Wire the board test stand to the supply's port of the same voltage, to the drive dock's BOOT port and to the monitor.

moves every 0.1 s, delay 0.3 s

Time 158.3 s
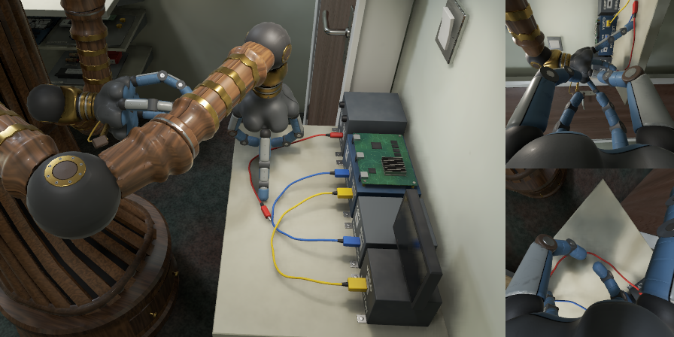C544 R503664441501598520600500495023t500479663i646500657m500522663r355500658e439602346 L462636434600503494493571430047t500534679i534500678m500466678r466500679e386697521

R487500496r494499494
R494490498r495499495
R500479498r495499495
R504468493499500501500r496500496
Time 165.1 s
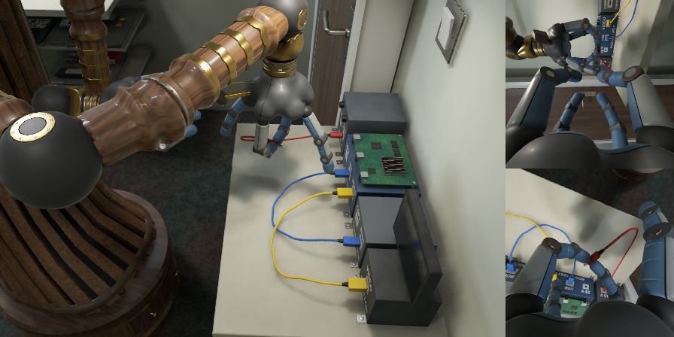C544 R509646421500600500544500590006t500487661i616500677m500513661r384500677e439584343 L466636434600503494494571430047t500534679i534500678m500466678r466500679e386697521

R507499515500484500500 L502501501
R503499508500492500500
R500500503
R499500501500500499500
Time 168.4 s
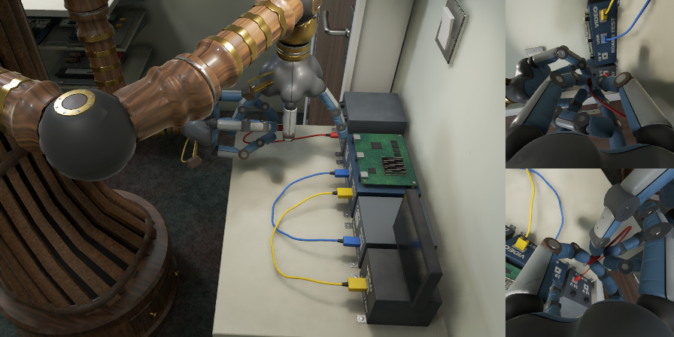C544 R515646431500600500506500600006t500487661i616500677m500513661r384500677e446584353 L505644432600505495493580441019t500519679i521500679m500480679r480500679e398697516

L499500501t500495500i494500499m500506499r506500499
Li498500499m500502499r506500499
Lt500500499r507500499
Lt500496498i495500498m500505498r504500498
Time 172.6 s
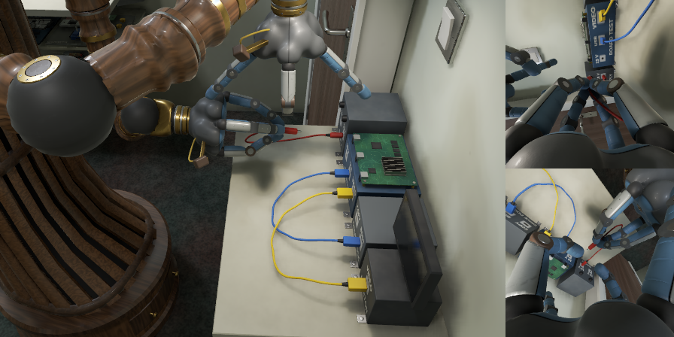C544 R513623425506600498506501600040t500470663i646500657m500530663r354500658e443572350 L510645431599510495489578439001t500510679i512500679m500490679r491500679e402696515

R478498452498500489500t500498502e453504458 L531515499495500508500
R479498454498500490500t500499500e453505463 L528516499497500505500
R483499465498500492500t500500499e463504474 L518511500499501503500
R489499478498500495500t500501499e476503484 L508504501
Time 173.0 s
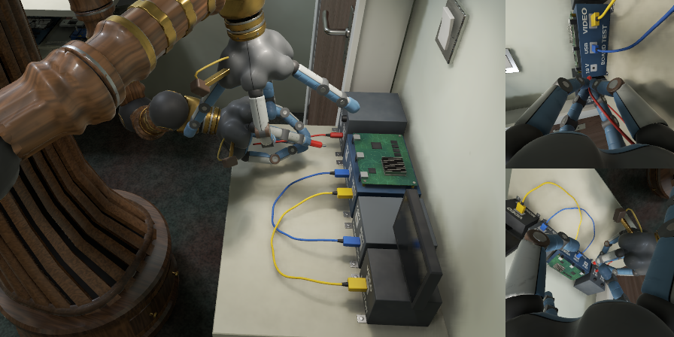C544 R503622402524597495506504600058t500461670i646500657m500540671r354500658e424571329 L524652429597524493478570432001t500510679i512500679m500490679r491500679e413694511

R495500491499500498500t500499501 L502503502
R499501499t500499501
hold
R499500501
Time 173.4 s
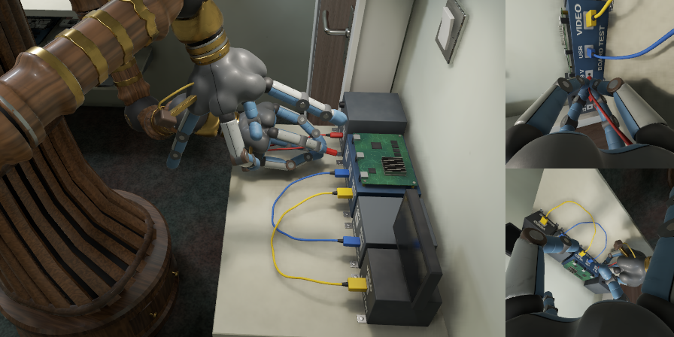C544 R497621388535593493507505600059t500461670i646500657m500540671r354500658e407573316 L531656429596527492475568431001t500510679i512500679m500490679r491500679e418692510

L499500501
hold
hold
R500499502
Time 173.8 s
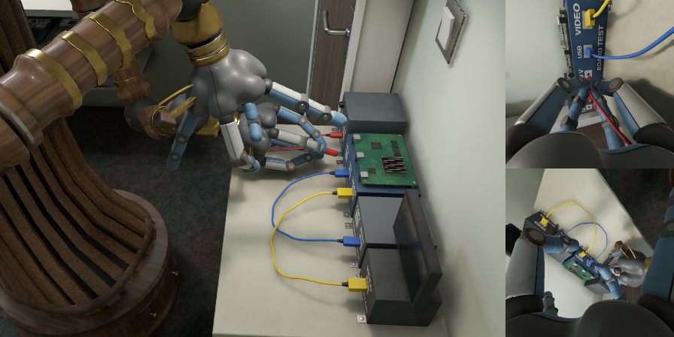C544 R497621388535593493507505600060t500460671i646500657m500540671r354500658e406573316 L531656429596527492475568431001t500510679i512500679m500490679r491500679e418693510

hold
hold
hold
L502500501
L505500501499501500500
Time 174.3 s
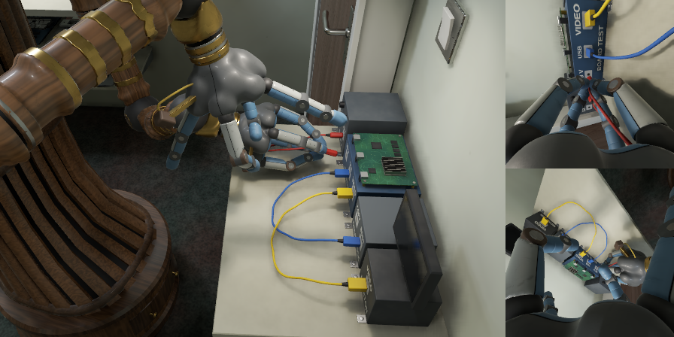C544 R497621388535593493507505600060t500460671i646500657m500540671r354500658e406573316 L531656429596527492475568431001t500510679i512500679m500490679r491500679e418693510

L506500501
L505500501
L504500501
L503501501
L502504501
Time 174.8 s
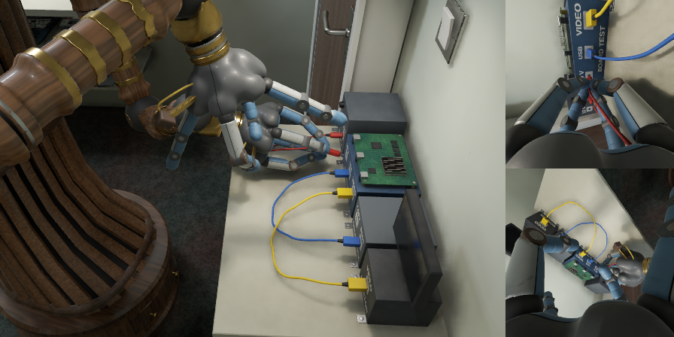C544 R497621388535593493507505600060t500460671i646500657m500540671r354500658e406573316 L533656428596528491474568431001t500510679i512500679m500490679r491500679e419692510

L502506501
L502508501
L503509501
L504509501
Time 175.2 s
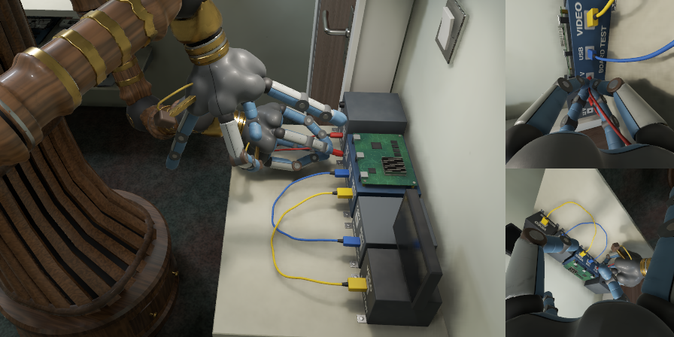C544 R497621388535593493507505600060t500460671i646500657m500540671r354500658e406573316 L535656428596527491474568431001t500510679i512500679m500490679r491500679e419692510

L506509501
hold
hold
hold
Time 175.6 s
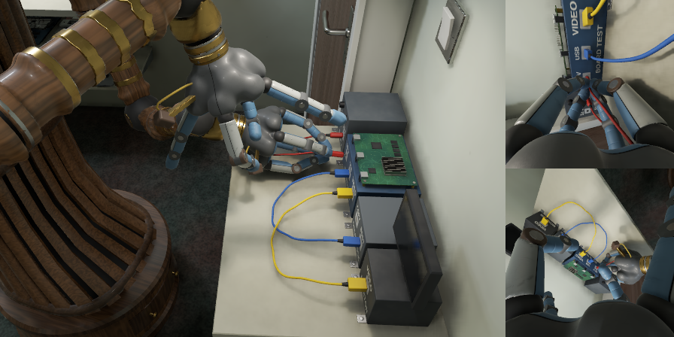C544 R497621388535593493507505600060t500460671i646500657m500540671r354500658e406573316 L535658429596527491475568431001t500511679i512500679m499491679r491500679e418693510

L506503501
L508503501
L510502501
L511502501
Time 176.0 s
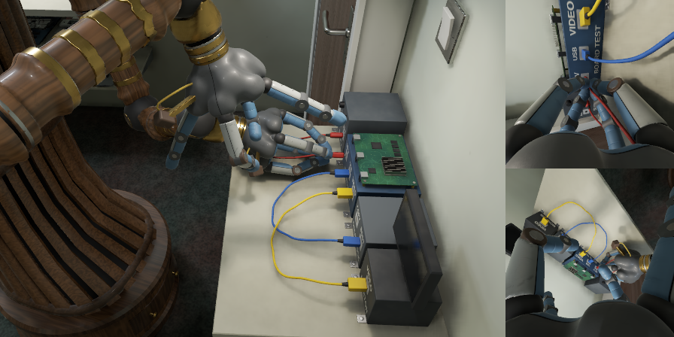C544 R497621388535593493507505600060t500460671i646500657m500540671r354500658e406573316 L535659428596527491475568431001t500511680i512500679m498491679r490500679e418693510

L508503501
hold
hold
L505503501
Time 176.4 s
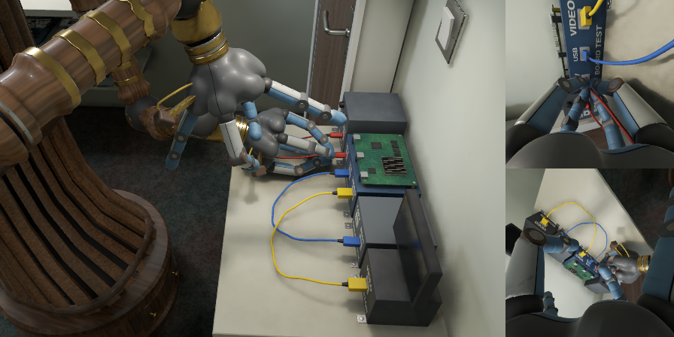C544 R497621388535593493507505600060t500460671i646500657m500540671r354500658e406573316 L536659428596527491475568431000t500511680i511501679m497491678r490501679e419692510

R500501501 L502502501
L499501502
L497501502
hold
L498500501
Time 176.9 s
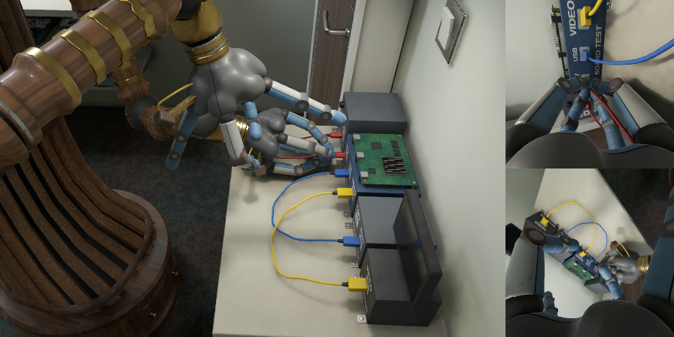C544 R497621388535593493507505600060t500460671i646500657m500540671r354500658e406573316 L536659428596527491475568431000t500511680i511500679m497491678r490500679e419692510

hold
hold
hold
Lt500493495i490500493m502509494r509500494
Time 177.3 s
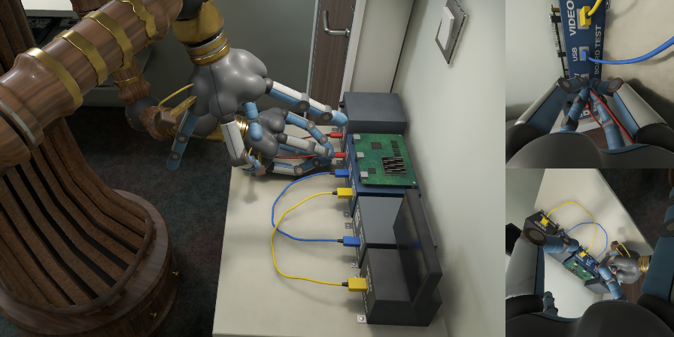C544 R497621388535593493507505600060t500460671i646500657m500540671r354500658e406573316 L536659428596527491474568431000t500511680i511500679m498491679r490500679e419693510

Lt500503498i501500497m502497498r498500498
Lt500509499i508500499m502489500r490500500
Lt500510500i509500500m502488501r488500501
Lt500507501i508500502
Li504500501m500496501r496500501
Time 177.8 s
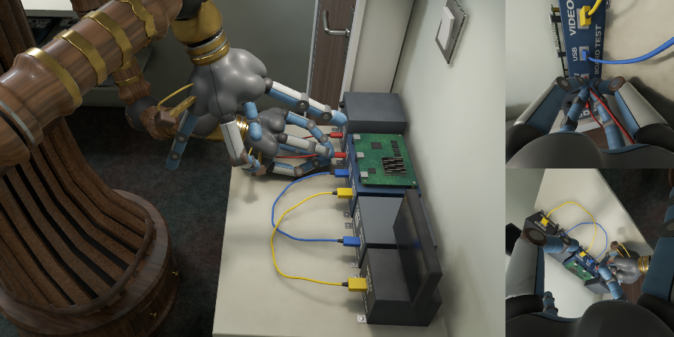C544 R497621388535593493507505600060t500460671i646500657m500540671r354500658e406573316 L536659428596527491474568431004t500513678i513500678m499489677r489500678e419692510

Lm500499500
hold
Lt500499500
hold
hold
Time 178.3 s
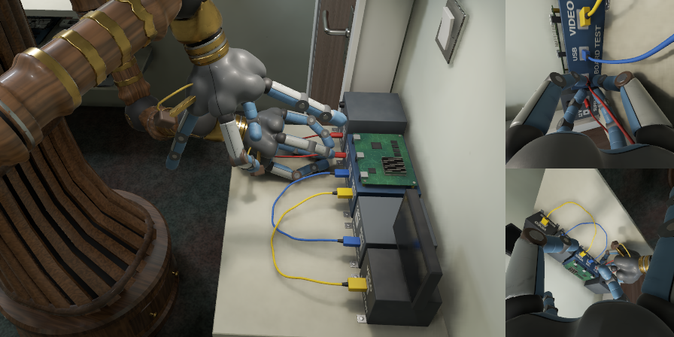C544 R497621388535593493507505600060t500460671i646500657m500540671r354500658e406573316 L535659428596528491474568431022t500521679i521500679m500479679r479500679e418693510

Lt500502500i501500500m500499500r499500500
L499499502t500502500
L498497502m500499500
L498494501
L498489501
L497483501
L495479501t500502500i503500500m500497500r497500500
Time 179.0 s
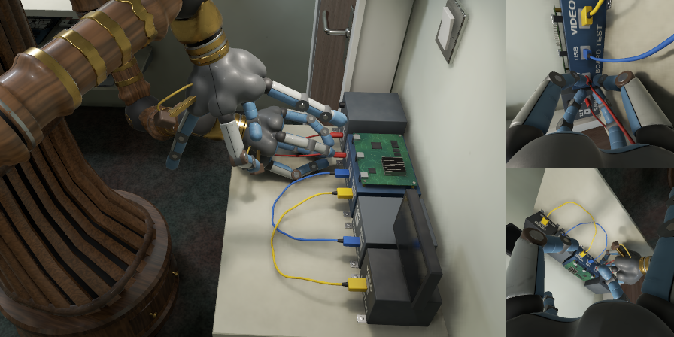C544 R497621388535593493507505600060t500460671i646500657m500540671r354500658e406573316 L535658429596527491474568431025t500523679i522500679m500478679r478500679e418693510

L487477501t500508500i508500500m500491500r491500500
L478478502t500511500i511500500m500489500r489500500
L471479502500500501500t500508500
L467480502501499502500
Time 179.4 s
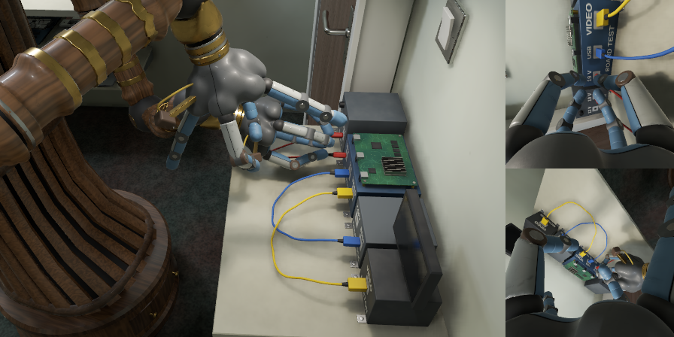C544 R497621388535593493507505600060t500460671i646500657m500540671r354500658e406573316 L533650429596527491474568431028t500524679i523500679m500477679r477500679e422691509

L462481501501499503500
L458481501500498505500
L456482501500498506500
L455485500500498506500
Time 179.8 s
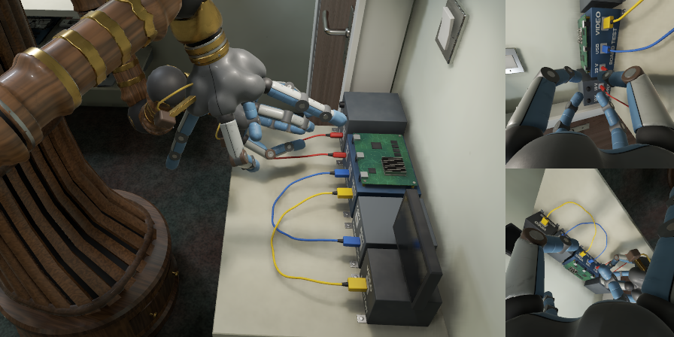C544 R497621388535593493507505600060t500460671i646500657m500540671r354500658e406573316 L520641429595530491472568432047t500533679i533500679m500467679r467500679e422691506

L454487500500498505500e511491481
L455489501501498505500e510491480
L467493501501498504500e502493481
L481497501500498503500e496496485
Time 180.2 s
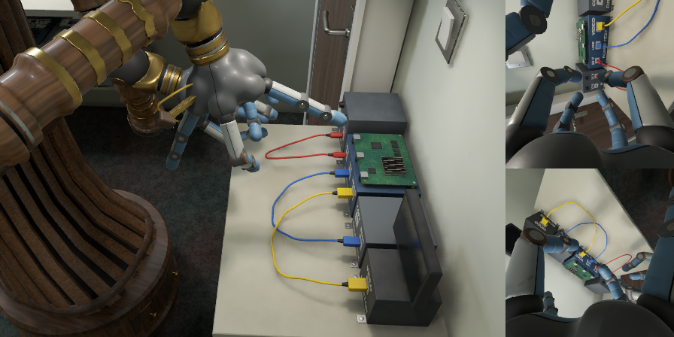C544 R497621388535593493507505600060t500460671i646500657m500540671r354500658e406573316 L500633429593537492468565431047t500534679i533500679m500467679r467500679e423689500

L492499501e498498491
L497500501
hold
hold
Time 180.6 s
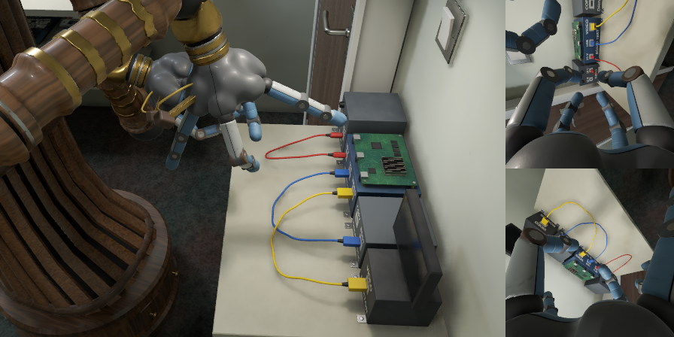C544 R497621388535593493507505600060t500460671i646500657m500540671r354500658e406573316 L488631429591542494466564431047t500534679i533500679m500467679r467500679e423687493

hold
hold
hold
hold
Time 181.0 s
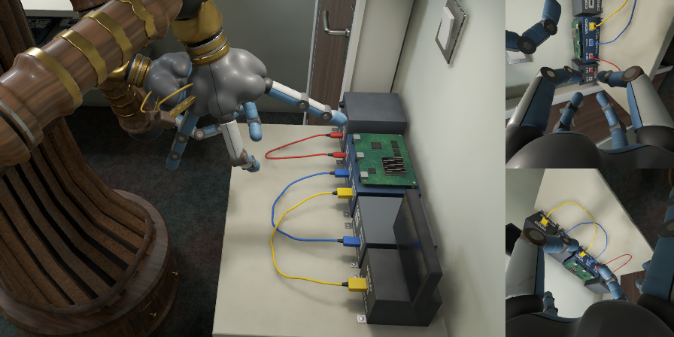C544 R497621388535593493507505600060t500460671i646500657m500540671r354500658e406573316 L488631429591542495467564431047t500534679i533500679m500467679r467500679e423687492

hold
hold
hold
hold
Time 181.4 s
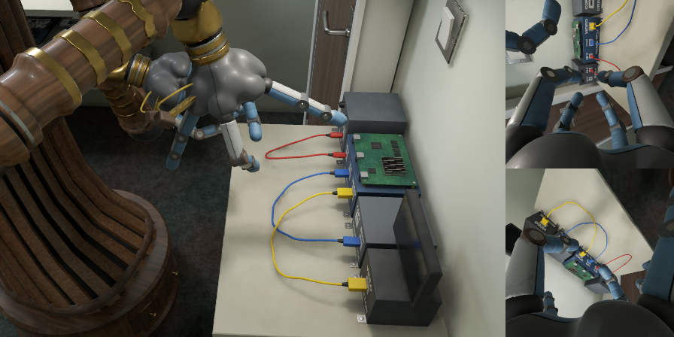C544 R497621388535593493507505600060t500460671i646500657m500540671r354500658e406573316 L488631429591542495467564431047t500534679i533500679m500467679r467500679e423687492

done
